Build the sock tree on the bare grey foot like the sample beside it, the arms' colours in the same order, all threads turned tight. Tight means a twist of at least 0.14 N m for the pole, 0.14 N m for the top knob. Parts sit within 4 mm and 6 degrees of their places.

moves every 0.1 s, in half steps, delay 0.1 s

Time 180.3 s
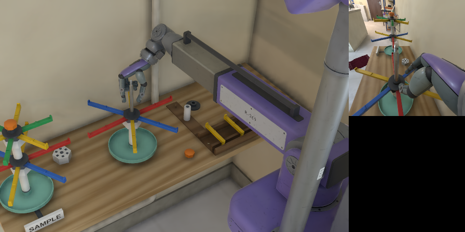C542 R475770577504586450400501493014t515524622i515571623m506535584r492531576l482532568e515727586

Rm500501502r500500501l500501502
Rt500496501i500505501m500503505r500500501
Rt499486502i502515500m499512519
Rt500475501i505524498m498539534
Rt500475500i505524497m500559532
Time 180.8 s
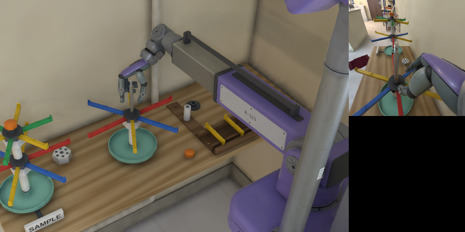C542 R475770577504586450400501493030t515516624i517581623m505542598r491532578l481532570e515727586

Rt500478498i503519496m501556517
Ri504510497m501532503
Rm501515499
hold
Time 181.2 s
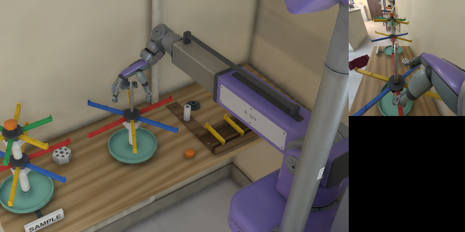C542 R475770577504586450400501493093t515491622i522603619m506601623r491532578l481533570e515727586

R504498500t500501500i501499501m500498500
R515498507502504501500t500505500i500495502m500492500
R528496515504508502500t501509500i500492503m500489500
R539496522504510502500t500511500i500491503m500489500
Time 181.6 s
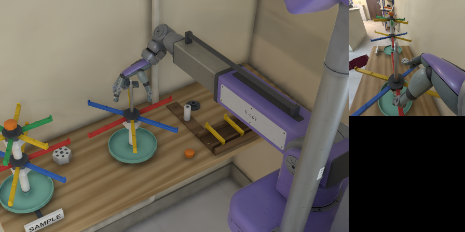C542 R476770578503587450400501495092t515493622i524601620m506599623r491532578l481533570e516727586

R545496527504510500500t500511500i500490502m500489500
R552498530504512500500t500511500i500490502m500489500
R556500532506512501500t500511500i500489501m500489500
R557506534506514501500t500509500i500489501m500489500
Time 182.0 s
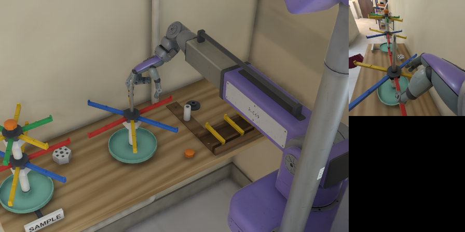C542 R486770584499588453400500503065t515506622i524588623m506585623r491532578l481533570e526726588

R557510534507514499500t500507500i500490500m500489500
R555514533507512499500t500506500i500491500m500494500
R555516533507512499500t500506500m500494500
R553522533505512498500t500507500i500494500
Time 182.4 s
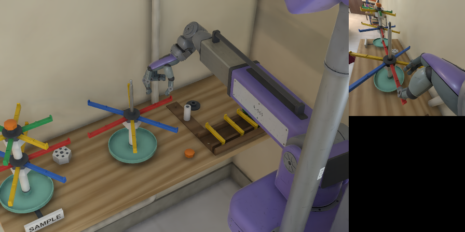C542 R497773591495590458401500512044t515516622i524576623m506574623r491532578l481533570e538727589

R553526533505512498500t500508500i500495500
R549532533504512500500t500500499i500495499m500497499l501500500
R546536529504510500500t500505498i500494499m500496498r500499496l501499498
R544538529505510498500t500502500i500500499m500501500r500499500l501500501
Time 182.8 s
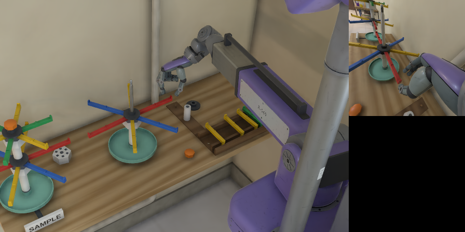C542 R508779598491592461402500521033t515521622i524570623m506570623r491532578l482532570e548731592

R542540528505510498500t500503500i500501500m500501500l501500501
R542542528504508500500t500505499i500499500m500499500r500500499l501500499
R541542527504508500500t501510498i499495500m500495499r500499496l501499496
R539542526505508498500t501510498l502499496
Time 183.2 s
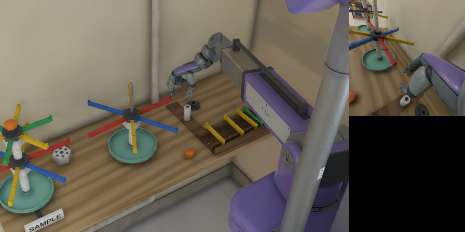C542 R516788605489593464404500528027t515526621i524568622m506569622r491531577l482532569e556738594

R535540524505508498500t500497502i500503501m500503501r500501501l500501502
R529538519503506499500t499493502r500501503l500501502
R523536512503504499500i501505500l499501504
R513530506
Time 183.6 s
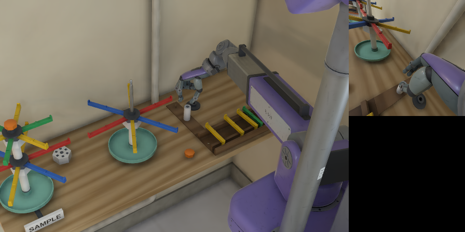C542 R523797610488594467405500533028t515527622i523569623m506570623r491531578l482532569e562745596

R505524502
R502514501
hold
hold
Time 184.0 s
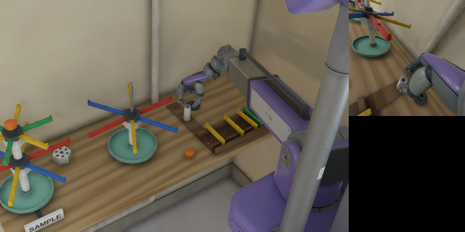C542 R524802610488594468406500533030t515525622i524571623m506570623r491531578l481532570e564750597

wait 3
R499498497
hold
hold
R502498501500502500500
hold
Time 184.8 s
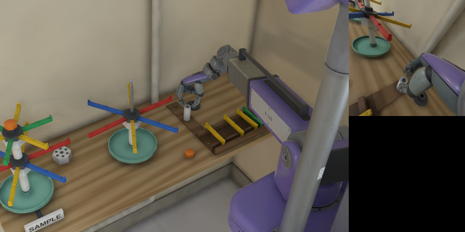C542 R524802610489594468406500533030t515525622i524571623m506570623r491531578l481532570e563750597

R501498498500500500500
R501498498
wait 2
R501512498
R501524498
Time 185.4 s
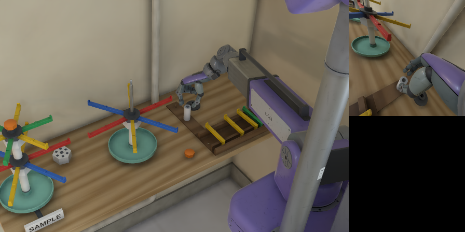C542 R524802610488594468406500534030t515525622i524571623m506570623r491531578l481532570e563750597

R500534500500502500500
R502534501
R503528499
R503520499497500501500
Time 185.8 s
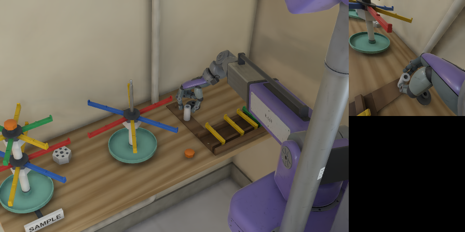C542 R524808610488594468406500534030t515525622i524571623m506570623r491531578l481532570e563755597

R501510498
hold
hold
hold
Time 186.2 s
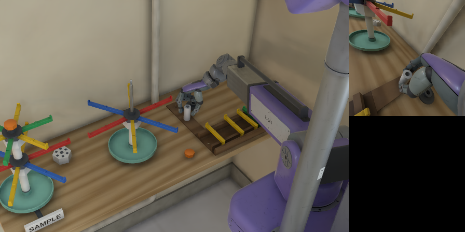C542 R524811610488593467406500534030t515525622i524571623m506570623r491531578l481532570e563758597

R502498501503500499500t500504500i500499500m500496500
Rt500506500i500497500m500495500
Rm500494500
Rt500505500i500497500m500494500
Rt500499500i500497500m500494500
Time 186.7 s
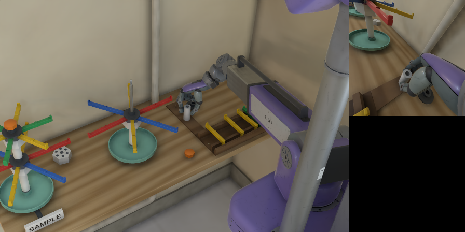C542 R524811610488594468406500534023t515529622i524568623m506566623r491531578l481532570e563758597

Rt500499500m500499500
Ri500497500
R501500498i500497500m500501499
Ri500497500
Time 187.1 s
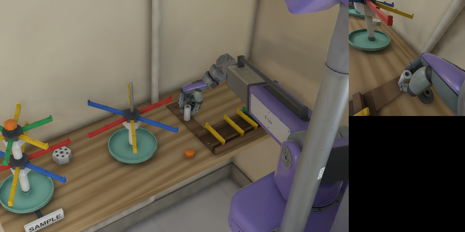C542 R524811610488594468406500534022t515528622i524565623m506564624r491531578l481532570e563758597

Ri500497500
Ri500498500
Rt500507498m500497499r500500499l501500500
Rt501509497m500496499r500499496l501500497
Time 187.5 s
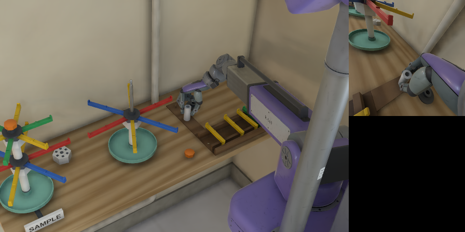C542 R524811610488594468406500534021t515528622i524563623m506564623r491531578l481532570e563758597

Ri499498499l502499496
Rt501509498i499497499r500499496
Rt501510497i499495499m499495498r500499496l502500496
Rt501510497r500499496l502500496
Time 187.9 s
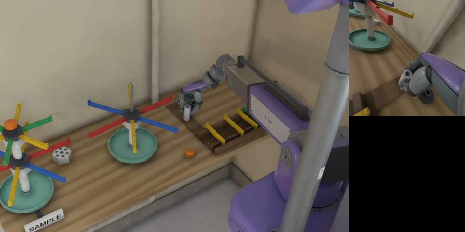C542 R524811610488594468406500534018t515530622i524563623m507564623r492530575l483531567e563758597

Rt501510497m500494498r500499496
Rr500499496l501499496
R501480498t501511497r500499496l500499496
R499448497
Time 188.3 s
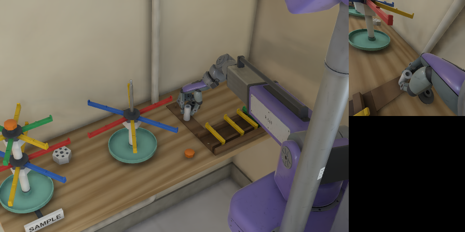C542 R524811610488594468406500534018t515530622i524563623m506563623r492529571l484531562e563758597

R491416491500498500500r500499496l500500498
R477392483501498498500
R465384476501498498500t501513496i499495499m499494498r500500496l500501499
R458384470499498497500t501514495i499494498m499493497l500501499
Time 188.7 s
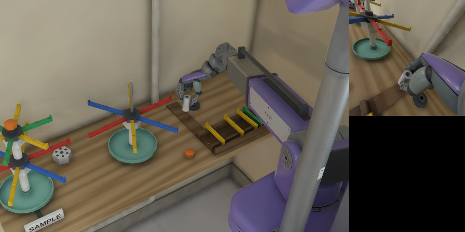C542 R522796609489594468406501534018t515530622i524563623m507563623r492528567l483530558e561744595

R454386466499496497500t501515495i499493498
R448390459r500500497
R443398450i499494499m500493497
R439402446497498501500r500501498
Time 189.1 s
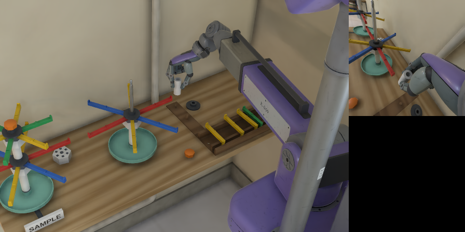C542 R512772602492594468405503532017t515530622i524562622m506563622r492528565l483531557e552724589

R436408443497496501500
R432412441499496502500
R430414436499496502500
R430418436
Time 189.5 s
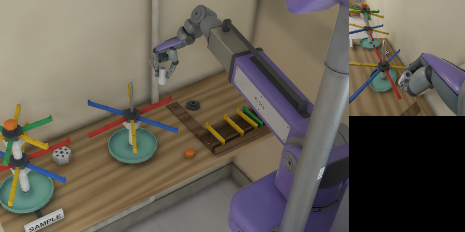C542 R498752590493594468405503530017t515530622i524562623m506563622r492529564l483531557e541707579

R428420435498498504500
R428426435
R437448441498498504500
R454484455500498504500
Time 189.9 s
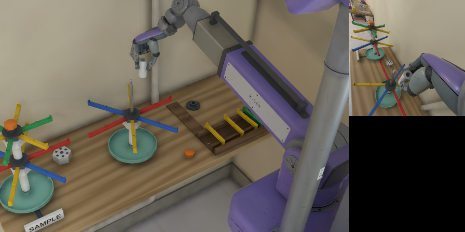C542 R483736577492594467404502528017t515530622i524562623m506563622r492529564l483531557e528694568

R475504473
hold
R501500498
R502500501499500502500
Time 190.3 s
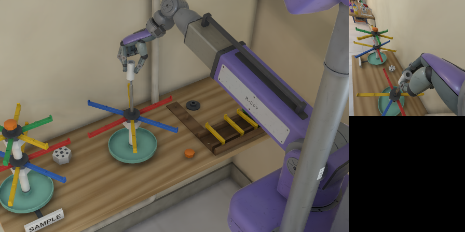C542 R476734570491594468404500527017t515530622i524562623m506563622r492529564l483531557e523693563

hold
R503498499
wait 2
R504498500
hold
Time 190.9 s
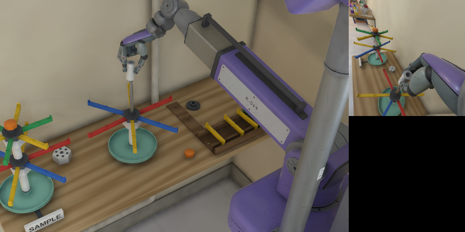C542 R475734570490594467404500527017t515530622i524562623m506563622r492529564l483531557e523693563

hold
hold
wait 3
R503502499505500494500
R501506498508500488500
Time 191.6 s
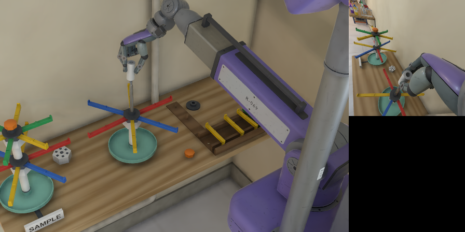C542 R476734570491594467404500527017t515530622i524562623m506563622r492529564l483531557e524693563

R500510500507500490500
R500514500
R503522499
R503530499
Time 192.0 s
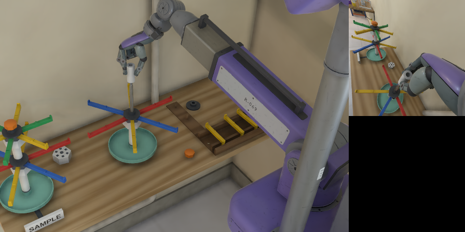C542 R475737570496596471404505528017t515530622i524562623m506563622r492529564l483531557e521693561

R503542499
R503552499
R503564499
R502570501
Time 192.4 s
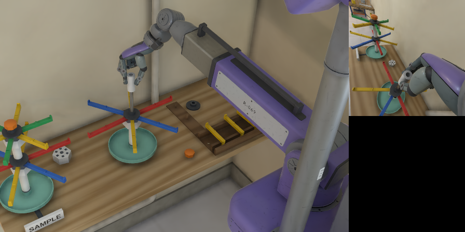C542 R476748570496596471404505527017t515530622i524562623m506563622r492529564l483531557e521701561

R502580501
R503582499
R503560499
R503532499
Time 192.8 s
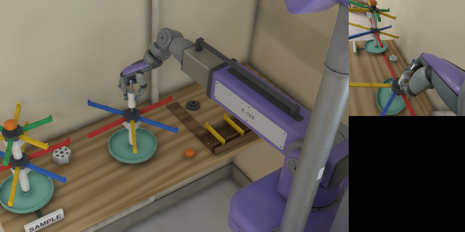C542 R476765570496596471404505527017t515530622i524562623m506563622r492529564l483531557e521715561

R503514499
R503510499
hold
hold
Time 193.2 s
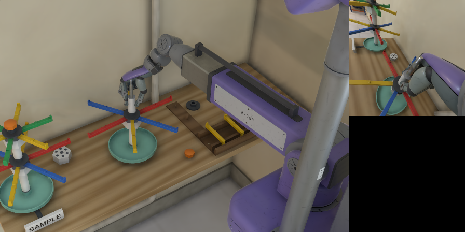C542 R476768570496596471404505528017t515530622i524562623m506563622r492529564l483531557e521719561

hold
Rt500511497i499496499m500495498
R502498501497500501500t500504499i500499500m500498500
Rt500499500i500501500m500501500r500500499
Rr500500499
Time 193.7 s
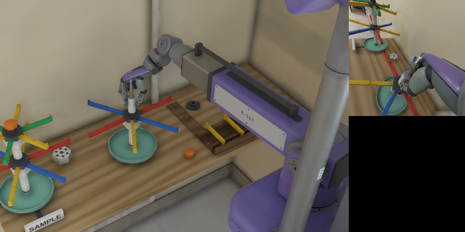C542 R475768570496595470404505527018t515529622i524562623m506563623r492529564l483531557e521719561

Ri500501500r499500500
R504494502t500499500i500501500m500501500r499500500
R504466511t500497500i500503500m500503500r500500499
R501434518501502498500t500493499i500513500m500508500r500500503l500500504
R483408494498504495500t500492499i500513499m500510500r500501506l500500505
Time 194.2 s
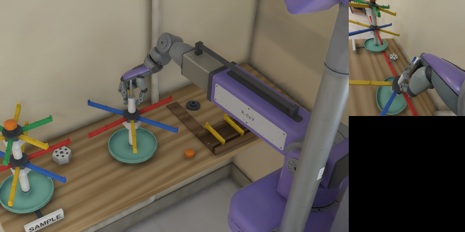C542 R476766571496595470404505527023t515527622i524564623m506565623r492529565l483531557e521717562

R460402462495506491500t500490500i500512499m500512500l500500506
R428438446495506491500t500490500i500509499m500511500l500501509
R404484446496506494500t500489500i500509500m500511500r499501503l500501505
R391530455497504497500i500507500m500508500r499501503l499502504
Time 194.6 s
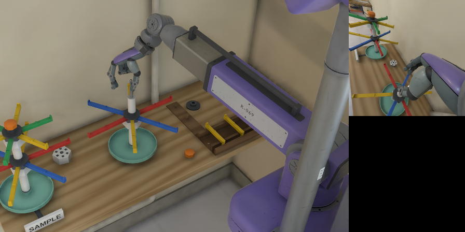C542 R467749566500595468405510531047t515516622i524579623m506578623r492530571l482531563e512702558

R393558465t500496500r499501503l500501502
R398576474r500501503l500501502
R402584478501498503500l501500502
R409592483501496503500r500500502
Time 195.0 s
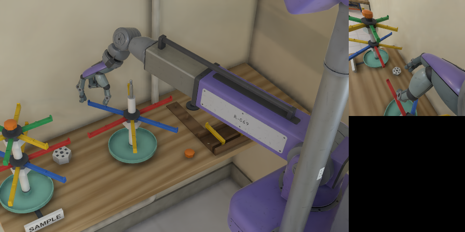C542 R444759558502594467406513532061t515509622i524586623m506586623r491531575l481532567e491710553

R413598485499494502500
R423606492499488502500r500500502l500500502
R436614502497482501500r500500501
R448620508497478503500
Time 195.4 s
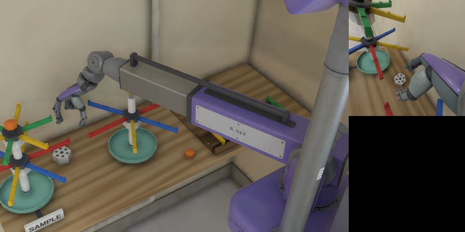C542 R426779555503594467405513527061t515509622i524586623m506586623r491531577l482532569e473728553

R462618511495476502500l500500501
R476602509497482501500
R489576506499490502500
R497540501
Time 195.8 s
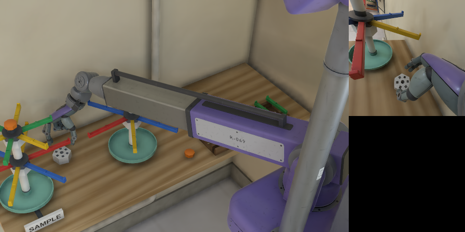C542 R417804556509593464402514511061t515509622i524586623m506586623r491531578l481532570e461749560

R502510501500500500500
hold
hold
R502498501
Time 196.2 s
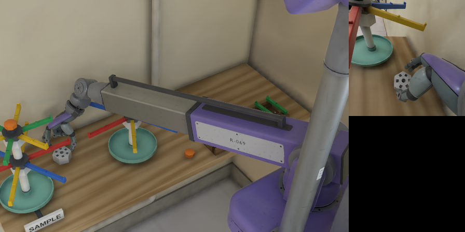C542 R416809556509593464401513510061t515509622i524586623m506586623r491531578l481532570e460754561

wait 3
R502508501
R504518502
R504524502
R503524499
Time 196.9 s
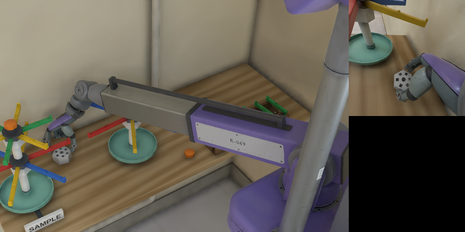C542 R416812557509593464401513510061t515509622i524586623m506586623r491531578l481532570e460756562

R501520498499500502500
R503516499
R502508501497500501500
hold
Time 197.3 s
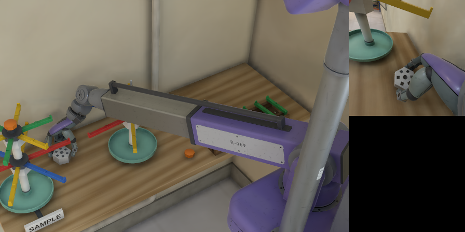C542 R416816557508593464401513510061t515509622i524586623m507586623r491531578l481532570e460760562

R503498499500500500500
R503498499
Rt500501500i500496500m500498500
Rt500504500i500493500m500495500
R503498499503500499500t500504500i500493500
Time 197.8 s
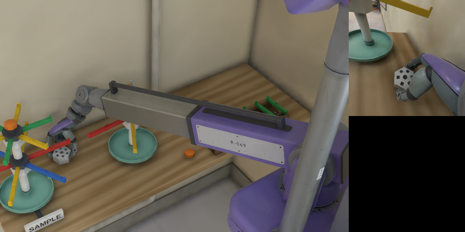C542 R416816557508593463401513510061t515510622i524585623m507585622r491531578l481532570e460761562

Rt500504500i500494500m500495500
Rt500498500i500499500m500496500
Rm500496500
Rt500501500i500499500m500501500
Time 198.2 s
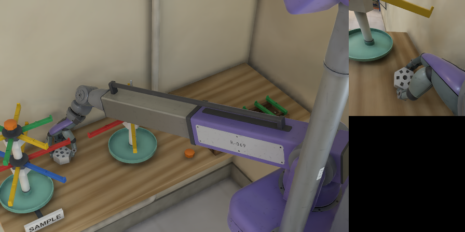C542 R416816557509593465401513510054t515511622i524580623m507580623r491531578l481532570e460761561

Rt501511499i499495500m499498500r500499498l501500499
Rt501519498i499491500m499494499r500499496l502499496
R503492499t501523496i499488499m499490498
R503462497t501521496r500499496l502499496
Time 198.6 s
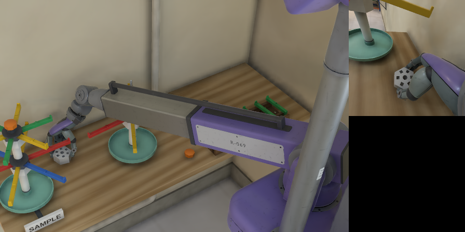C542 R416816557509593465401513510052t515513622i524579623m506580623r491531577l482532569e460761562

R508426493t501521496i499486499m500488498r500499496l502500496
R517394486499502502500r500499496l501500496
R527378479499506502500r500499496l501499496
R536370483500506500500t502522495r500499496l500499496
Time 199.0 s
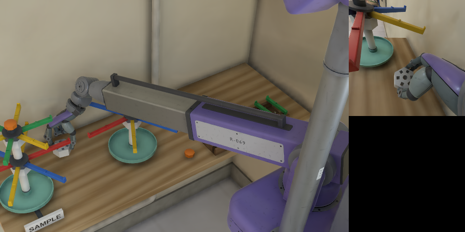C542 R417803555508593464401513511050t514513622i524578623m506579623r492530573l484531563e462749560

R545372492498508499500r500499496
R556376503498508499500r500499496l500500498
R562380508500510500500r500499496l500501498
R568382515500510500500
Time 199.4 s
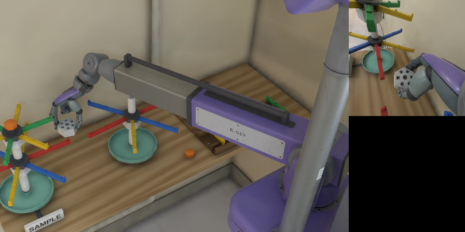C542 R426777553506593464402513516050t515514622i524579623m506579623r492528568l483530559e472726556

R573386522500510500500r500500497
R578392526498510499500
R585398529498510499500
R594410531500510500500r500501497
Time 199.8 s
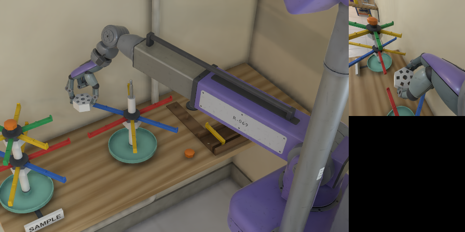C542 R441753558503593464404512524050t515514622i524579623m506579623r492528566l483531557e487706557

R603424535501510498500
R613446542499510497500
R613468542498508499500
R592494535
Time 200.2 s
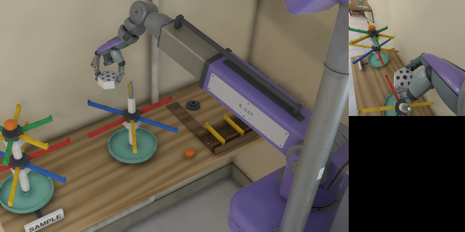C542 R462738565500593464406513532050t515514622i524579623m506579623r492529564l483531557e507693560

R562512523500502500500
R534514513
hold
hold
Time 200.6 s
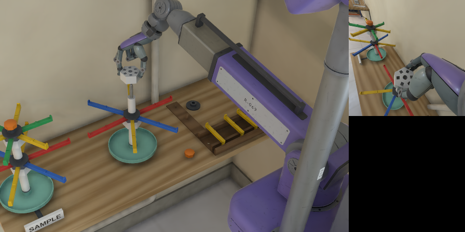C542 R475738570499593464407512534050t515514622i524579623m506579623r492529564l483531557e519694563

hold
hold
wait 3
R502500501500504500500
R501504503500506500500
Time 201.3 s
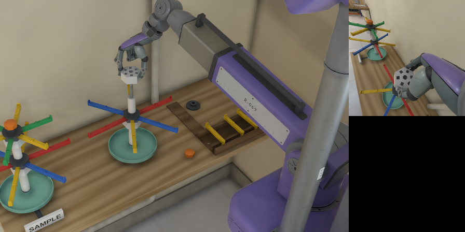C542 R476738570499593464407513534050t515514622i524579623m506579623r492529564l483531557e519694563

R501510503
R502516501501502503500
R503522499
R503530499
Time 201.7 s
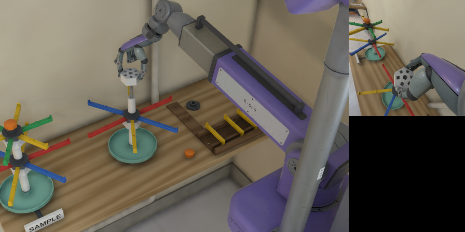C542 R475741571498593464408512537050t515514622i524579623m506579623r492529564l483531557e519696563

R503542499
R503550499
R503550499
R502544501
